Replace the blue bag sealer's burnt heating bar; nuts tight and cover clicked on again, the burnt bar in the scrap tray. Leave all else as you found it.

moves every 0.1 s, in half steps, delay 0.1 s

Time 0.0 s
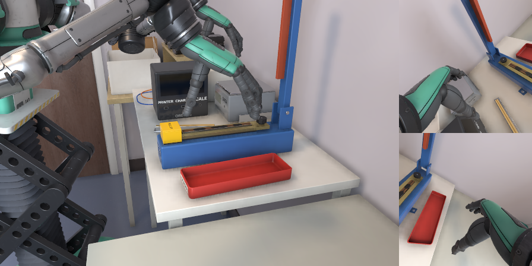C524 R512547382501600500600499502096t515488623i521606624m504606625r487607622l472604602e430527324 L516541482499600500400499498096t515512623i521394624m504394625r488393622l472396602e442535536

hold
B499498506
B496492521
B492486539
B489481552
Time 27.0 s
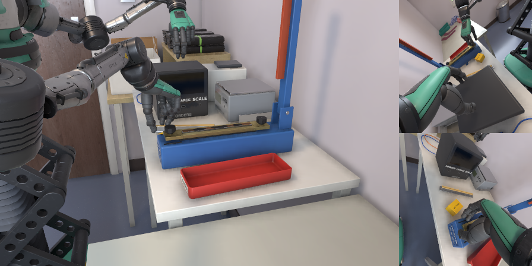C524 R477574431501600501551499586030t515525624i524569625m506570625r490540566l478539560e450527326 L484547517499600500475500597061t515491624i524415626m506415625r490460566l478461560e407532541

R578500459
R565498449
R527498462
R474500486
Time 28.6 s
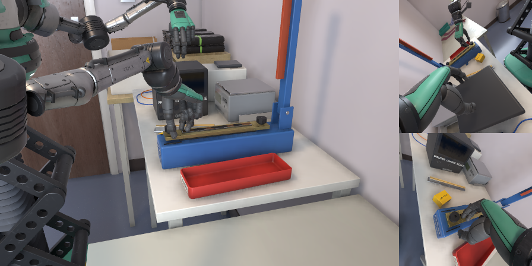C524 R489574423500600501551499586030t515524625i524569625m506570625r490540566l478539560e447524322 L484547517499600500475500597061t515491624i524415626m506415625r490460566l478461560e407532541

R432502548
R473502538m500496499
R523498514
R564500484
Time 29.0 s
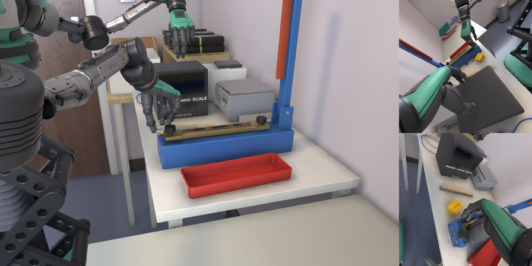C524 R478574432501600501551499586030t515524624i524569625m506570625r490540566l478539560e450528327 L484546517499600500475500597061t515491624i524415626m506415625r490460566l478461560e407532541

R576500460
R563500450
R525500460
R474500486e486486480
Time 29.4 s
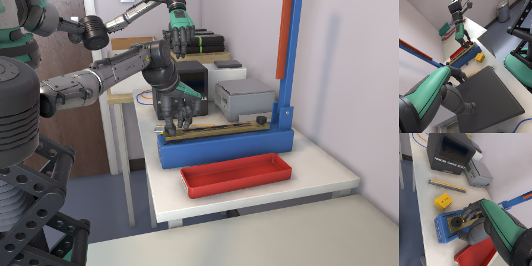C524 R492574423500600501551499586030t515524625i524569625m506569625r490540566l478539560e447525323 L484546517499600500475500597061t515491624i524415626m506415625r490460566l478461560e407532541

R436498516
R420498541
R432500548
R472500540
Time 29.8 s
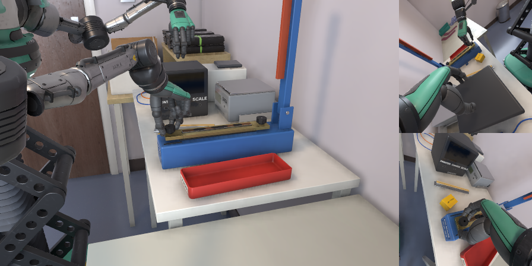C524 R481574427501600501551498586033t515524625i524571626m506573626r490540566l478539560e447525323 L484547517499600500475500597061t515491624i524415626m506415625r490460566l478461560e407532541

R521500515
R565502483
R578500459
R565498449
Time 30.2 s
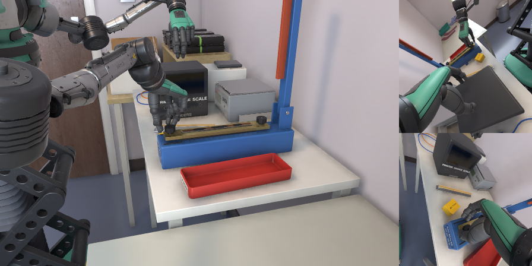C524 R486574429500600501551499586034t516521625i524569625m506569625r490540566l478539560e449526325 L484546517499600500475500597061t515491624i524415626m506415625r490460566l478461560e407532541

R524500462
R473500487
R436498516
R420498541
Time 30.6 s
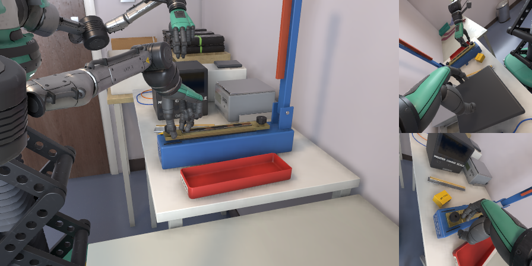C524 R487574423501600501551499586030t515524625i524570625m506569625r490540566l478539560e446524322 L484547517499600500475500597061t515491624i524415626m506415625r490460566l478461560e407532541

R434500550e521516527
R473502538
R523500514
R564500484
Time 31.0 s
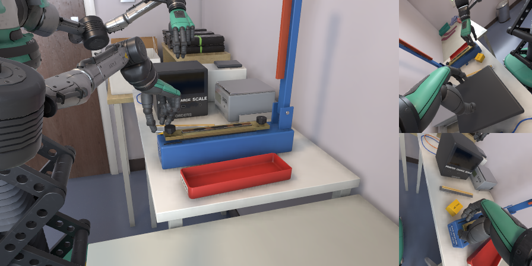C524 R478574432501600501551499586030t515524625i524569625m506569625r490540566l478539560e450527327 L484546517499600500475500597061t515491624i524415626m506415625r490460566l478461560e407532541

R558498470
R513498476
R483500489
hold
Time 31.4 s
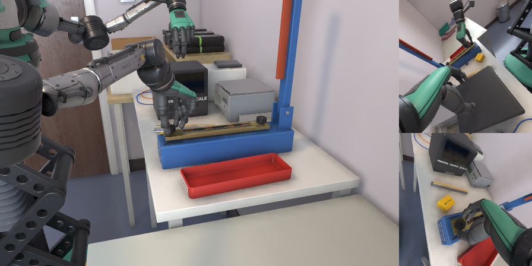C524 R486574427500600501551499586031t515523625i524569625m506569625r490540566l478539560e449525325 L484546517499600500475500597061t515491624i524415626m506415625r490460566l478461560e407532541

hold
hold
hold
R500498500t500505500i500495500m500495500
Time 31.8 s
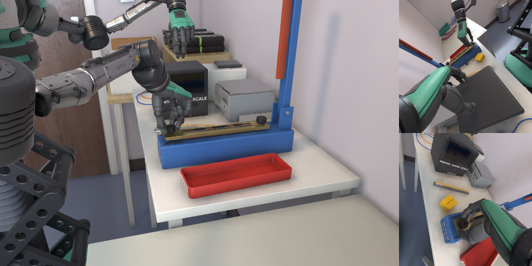C524 R484574427501600501551499586030t515524625i524569625m506569625r490540566l478539560e448525324 L484547517499600500475500597061t515491624i524415626m506415625r490460566l478461560e407532541

hold
Rt500505500i500495500m500495500
R500498500t500505500i499500500m500495500
Rt500503499i499498499m500499499
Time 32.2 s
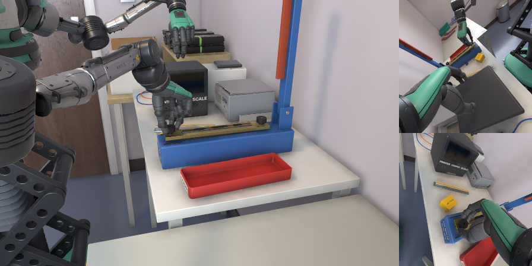C524 R484574427501600501551499586022t515528625i524566626m506565625r490540566l478539560e448525324 L484546517499600500475500597061t515491624i524415626m506415625r490460566l478461560e407532541

Rt501508497i499495498m500497498r500500498l501500498
R499498499500494500500t501512496i499493498m500495497r500500497l501500497
R500496500500488500500t501509498i500495499m500496499
R500496500499484499500i500494499m500496499r500500497l501500497
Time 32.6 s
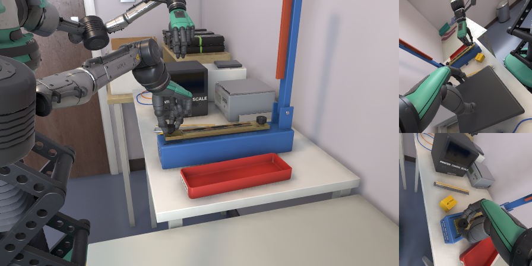C524 R484574427501600501550499587020t515530624i524566625m506564625r490540565l479539558e448525324 L484546517499600500475500597061t515491624i524415626m506415625r490460566l478461560e407532541

R500498500499482499500r500500497
R500498500500482500500t501509498l501500498
R500496500501482501500r500500497l500500498
R499492499500482500500
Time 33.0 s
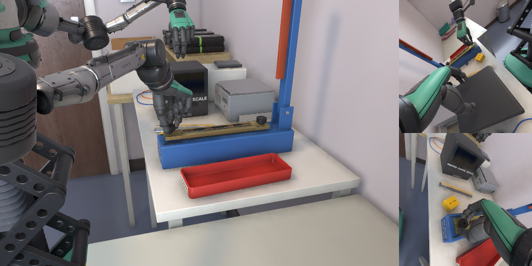C524 R484573427501600500538499592020t515530624i524565625m506564625r490540561l480539555e449525324 L484546517499600500475500597061t515491624i524415626m506415625r490460566l478461560e407532541

R499488499500484500500t501510497r500500497l500500498
R499484501500484500500m500495498l500501498
R497482503500486500500r500501498
R499484516t501510497i498494498l500501499
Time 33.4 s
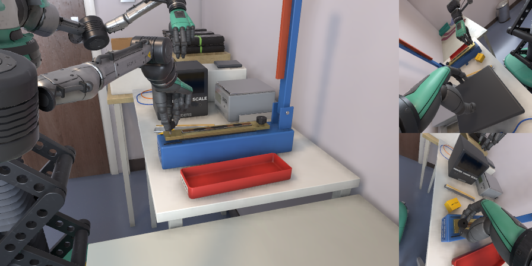C524 R484571427501600500526499596020t515530624i524565625m506564625r491540558l479540553e449524325 L484547517499600500475500597061t515491624i524415626m506415625r490460566l478461560e407532541

R499488533500502500500
R503490557500516500500r499501499l500501499
R510496575500528500500e543514562
R530510578500534500500t501511497r499501499l500501499e543516570
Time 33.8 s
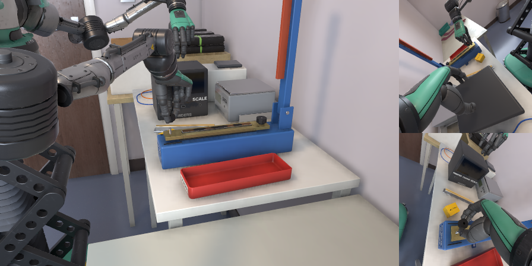C524 R485568436501600500531499595020t515530624i523565625m507564625r490541557l479541552e456526334 L484546517499600500475500597061t515491624i524415626m506415625r490460566l478461560e407532541

R547526569500536500500t502513496i499493498m499495498r500502499
R553548555501536499500
R553566544501536499500
R550570538501534499500t501512497
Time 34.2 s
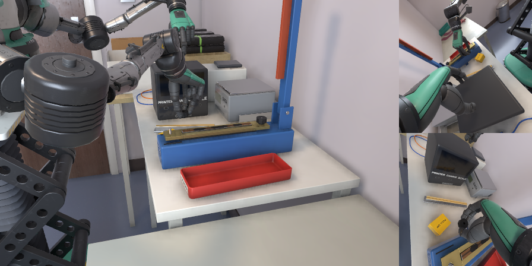C524 R495576450500600500554499584019t515530624i523565625m506564625r490543556l478542551e462532348 L484547517499600500475500597061t515491624i524415626m506415625r490460566l478461560e407532541

R545562534501532499500
R534548525501524499500
R523534517500516497500
R513518507500508497500
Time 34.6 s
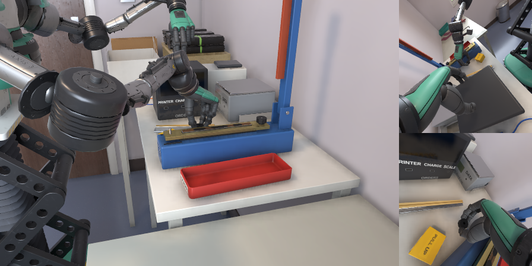C524 R503587456500600501569499572019t515530624i523565625m506564625r490543556l478542551e463537355 L484547517499600500475500597061t515491624i524415626m506415625r490460566l478461560e407532541

R504506501500504500500
hold
hold
R499512499
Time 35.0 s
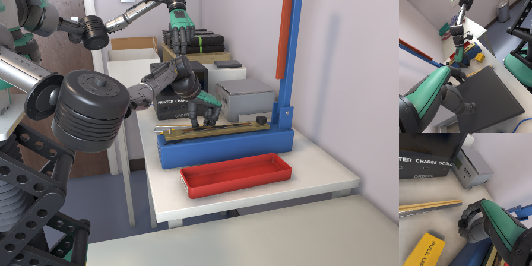C524 R505589457500600501572499569019t515530624i523565625m506564625r490543556l478542551e463538358 L484546517499600500475500597061t515491624i524415626m506415625r490460566l478461560e407532541

R499522499
R499526499
R500522500
R500514500
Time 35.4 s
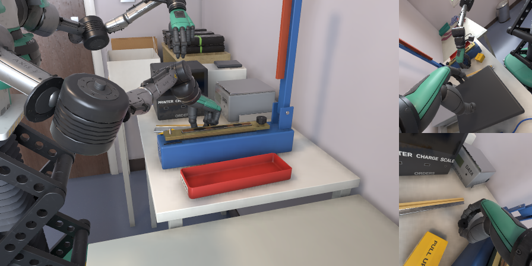C524 R505594457500600501572499569019t515530624i523565625m506564625r490543556l478542551e462540358 L484547517499600500475500597061t515491624i524415626m506415625r490460566l478461560e407532541

hold
hold
hold
R500500500t500506498i500496499m500497499
R500502500t499500500i500499500m500499500
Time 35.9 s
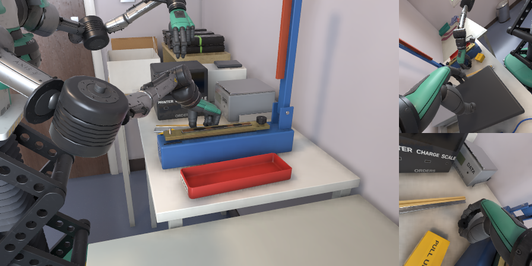C524 R505595457501600501572499569019t515530624i523565625m506564625r490543556l478542551e462541358 L484546517499600500475500597061t515491624i524415626m506415625r490460566l478461560e407532541

R500500500t500499500i500501500m500501500
Rt500499500i500502500m500502500
R500498500t501498500i500503500m500503500
R500494500t500498500i500503500m500503500
R501478499500502500500t500496500i500503500m500504500
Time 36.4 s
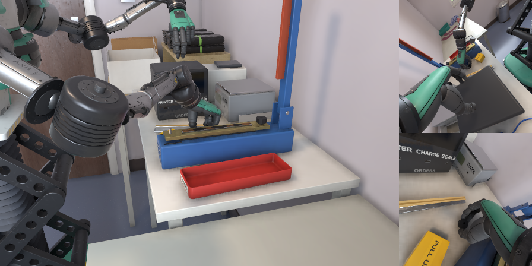C524 R505595457500600501572499569024t515528624i524568625m506566625r490543556l478542551e462541358 L484547517499600500475500597061t515491624i524415626m506415625r490460566l478461560e407532541

R503464497501508499500t500496500r500498503l500499501e507482496
R511456494503522500500r500498507l501498505
R520452491506536500500r500499505l500498504
R530450487506552500500m501501500r500500503
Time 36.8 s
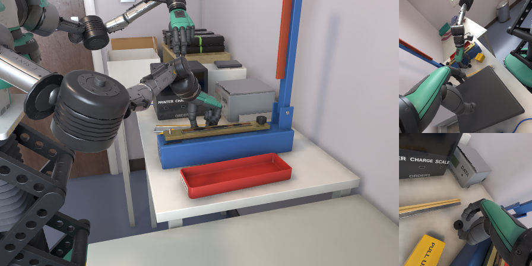C524 R506588456501600502577498563031t515524624i524570625m506570625r490541559l478541553e463538357 L484546517499600500475500597061t515491624i524415626m506415625r490460566l478461560e407532541

R535446484507562499500r500500502l501498503
R537442483508568500500l501499503
R537442483508570500500r500500502
R537442483507570499500r500500502e514486542
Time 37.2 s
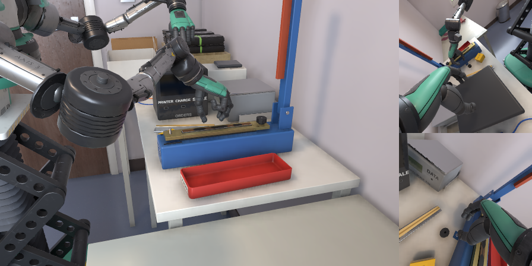C524 R513577453503600508597495525032t515523624i524570625m507571625r490541563l479538557e464538361 L484547517499600500475500597061t515491624i524415626m506415625r490460566l478461560e407532541

R538444484507570499500r500500502l500500501e516482547
R548460480507570499500l500500501e510486549
R555480476508570500500r500499501e506490551
R559496474508570500500l500501501e503490554
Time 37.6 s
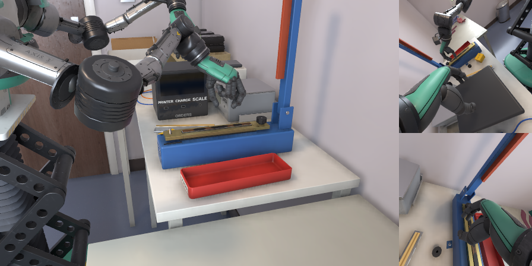C524 R522566449508599511596495473032t515523624i524570625m507571625r490541565l479538559e466535370 L484546517499600500475500597061t515491624i524415626m506415625r490460566l478461560e407532541

R562504474507570499500e503490559
R561508476507566499500e502486561
R558510478507556499500
R551510488504538499500
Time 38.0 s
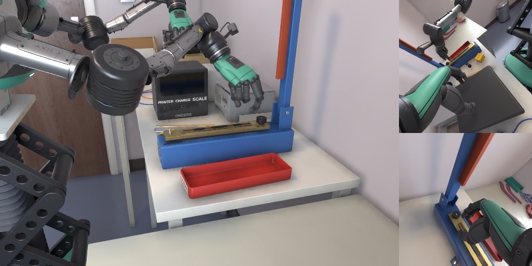C524 R535566443514598512570499429032t515523624i524570625m507571625r490540566l479539560e467533382 L484547517499600500475500597061t515491624i524415626m506415625r490460566l478461560e407532541

R538512498501520499500
R521508501
hold
hold
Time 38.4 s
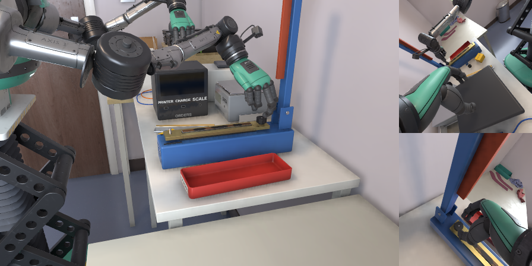C524 R544569442517598512555500417032t515523624i524570625m507571625r490540566l479539560e467529391 L484547517499600500475500597061t515491624i524415626m506415625r490460566l478461560e407532541

hold
R500514506501500499500t500501500i500499500m500499500
R501528510t501506499i500497499m500497499
R501528507t500501500i500499500m500499500
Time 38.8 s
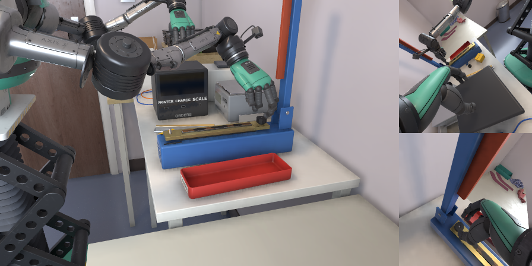C524 R544571442518598512556500417031t515524624i524570625m507570625r490540566l479539560e466530392 L484546517499600500475500597061t515491624i524415626m506415625r490460566l478461560e407532541

R496520504t501507499i500497500m500497500r500500499l500500499
R476512507t500498501i500501501m500501501r500500501l501500500
R465504516
R497500525r500500501l500500501
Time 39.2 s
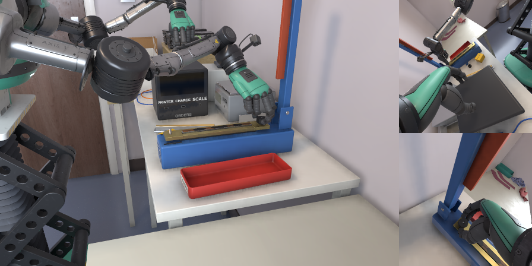C524 R542575443518598512555500417029t515527624i525574626m507570625r490540566l479539559e465533392 L484547517499600500475500597061t515491624i524415626m506415625r490460566l478461560e407532541

R538500530i498492499e495458559
R550500510i499490499m500497500e500456540
R538498479501498499500m500493499e508480491
R501500450i500499500
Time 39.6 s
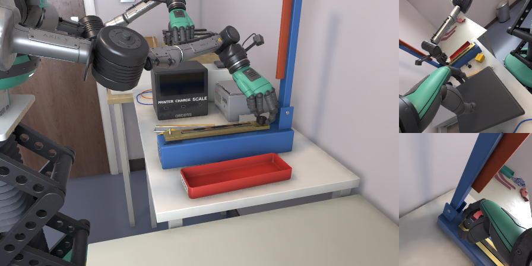C524 R548575446518598512555500417029t515525625i523568626m506571626r490540566l478539560e466526398 L484547517499600500475500597061t515491624i524415626m506415625r490460566l478461560e406532541

R464498442i501504500m500499499
R442500462m500501500
R441500489t494506499
R465498530t497505499
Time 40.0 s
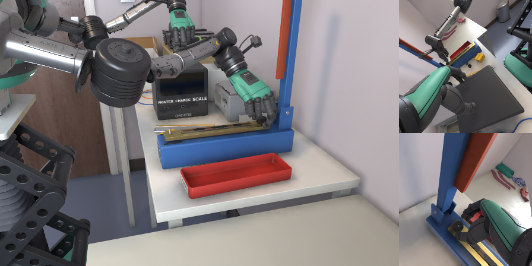C524 R540575437519597513556500417031t516522625i524569625m506569625r490540566l478539560e467534383 L484546517499600500475500597061t515491624i524415626m506415625r490460566l478461560e407532541

R499498555t499501499
R537498556
R560498542
R555500510i500490499
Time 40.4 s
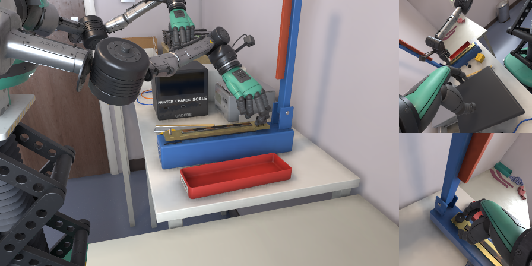C524 R541574444518598512555500416034t514525624i523578626m506570626r490540566l478539560e466531393 L484546517499600500475500597061t515491624i524415626m506415625r490460566l478461560e407532541

R537500477m501494499
R501500450i500499500m501496499
R467498442i501504501m500499500e515532405
R442500462e507530419
